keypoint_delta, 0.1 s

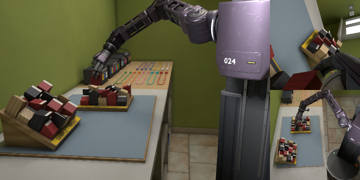R -179 223 1151, -51 86 9, -18 -1 -98, 34, tips 12 16 104, 20 62 105, 6 63 105, -9 35 47, -18 35 43. Base. Camera 393, -1 25 97, 100 2 0

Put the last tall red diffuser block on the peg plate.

R486517560519513479527513508t503531489i498483496m499483494r500500500l500500500 B500500500
